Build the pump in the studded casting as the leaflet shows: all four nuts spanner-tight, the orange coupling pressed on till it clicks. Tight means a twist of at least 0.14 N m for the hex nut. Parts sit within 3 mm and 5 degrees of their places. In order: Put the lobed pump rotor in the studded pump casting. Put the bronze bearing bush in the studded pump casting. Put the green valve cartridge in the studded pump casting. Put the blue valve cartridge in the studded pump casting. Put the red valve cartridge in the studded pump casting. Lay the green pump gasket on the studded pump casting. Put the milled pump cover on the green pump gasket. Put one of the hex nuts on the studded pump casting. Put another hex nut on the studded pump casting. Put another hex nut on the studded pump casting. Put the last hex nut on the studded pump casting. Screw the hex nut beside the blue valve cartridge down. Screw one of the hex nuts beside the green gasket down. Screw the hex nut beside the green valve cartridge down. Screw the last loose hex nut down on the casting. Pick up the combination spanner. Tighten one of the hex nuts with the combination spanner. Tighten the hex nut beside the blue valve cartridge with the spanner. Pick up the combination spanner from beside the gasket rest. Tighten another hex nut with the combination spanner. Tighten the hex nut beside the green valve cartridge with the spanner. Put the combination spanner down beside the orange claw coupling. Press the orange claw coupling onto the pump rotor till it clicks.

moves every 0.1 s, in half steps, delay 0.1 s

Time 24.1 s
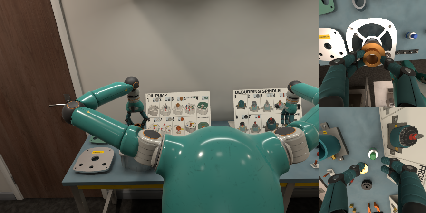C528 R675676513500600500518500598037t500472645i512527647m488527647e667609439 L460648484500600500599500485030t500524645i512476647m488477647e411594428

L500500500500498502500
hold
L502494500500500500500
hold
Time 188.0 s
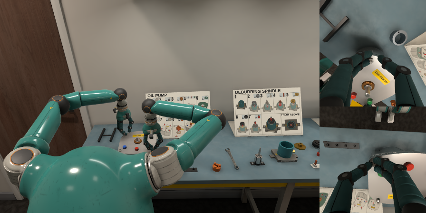C528 R481669465501600500400501503002t500490645i512509647m488509647e551618440 L439669504499600502574499567014t500520648i512491647m488487647e378602463

R500506494502608500500t500499500 L518510473496616502500t500482492i500508496m500509496
R498508494502608500500 L518508465494616502500t500486494i500505497
R496506494502608502500 L512504473496614502500t500503502i500495502m500498502
R496506496500608502500 L507504480496612500500
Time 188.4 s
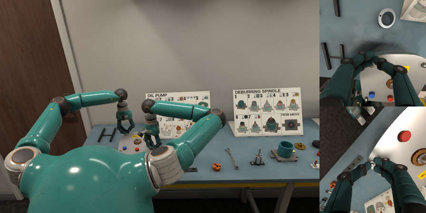C528 R481669464501600500433501575003t500489645i512509646m488509646e551617440 L440669504499600502600501492000t500505642i512497644m488491645e378605464

R496506498500606500500m500501500e500492500 L505506490498610500500i500496502m500499501
R496506500500606500500 L500508494498608500500t500499500i500502500m500503499
R496506500500608500500 L498508494498608500500t500495498i500505498m500505498
R496506502500608500500t500501501 L494508498500608500500t500497498i500504498m500503498
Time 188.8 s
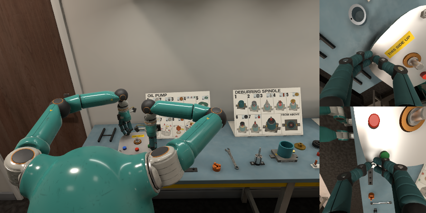C528 R480669464500600500507500600003t500489645i512509646m488510647e551615439 L442669502500600501562501421002t500509645i512492646m488488647e377607464

R496506504502608500500m500499500 L490508499500608502500t500497499i500502499m500503499
R496506504502608500500i500500501 L488508503500608502500t500499500
R496506504500608500500m500498500e498492502 L486508505500608502500t500496499i500501500m500503499
R498508506500608500500 L485508509502608502500t500494498i500502500m500504499e492502502
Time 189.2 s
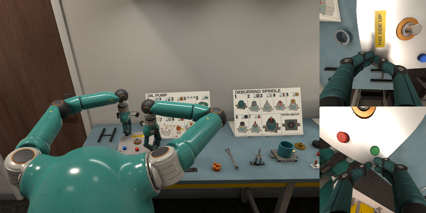C528 R480669464500600500577500564004t500490646i512510647m488511647e550615440 L442669500500600500486500401000t500509645i512496645m488490646e377609464

R498506506500602500500 L483508513502600502500t500494498i500501500m500503499e494500500
R498500504500564500500m500497499 L485502517502562502500
R498492504500516500500t500499500 L489498517502514500500t500496499i500499500m500501500
R500488502500456500500i500498499m500496499 L498496508500456500500t500502502i500494502m500498502
